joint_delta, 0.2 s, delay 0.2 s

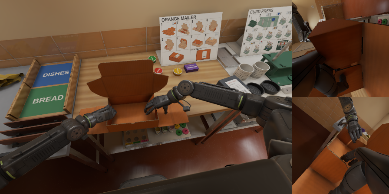R joints 48 51 -75 97 105 -46 -61, 433 -122 40, -5 18 -98, 9 98 17, 81, tips 12 -10 103, 18 89 104, 4 95 105, -11 90 102, -23 82 89. L joints 24 51 -60 106 61 -7 -82, 490 108 49, 84 -18 -51, 16 98 -7, 0, tips 17 -33 91, 16 -45 90, 5 -38 52, -9 -36 47, -18 -35 42. Torso joints 824. Base. Head -10 54. Camera 123 -13 624, 58 -10 -81, -17 -98 0

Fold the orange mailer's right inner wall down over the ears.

R514527510542496501522487t500513501i500491501m500486500r501490500l500495502 L507500484493505518490500t501482488i505517485m500500501r500501500l500500500 B500500500
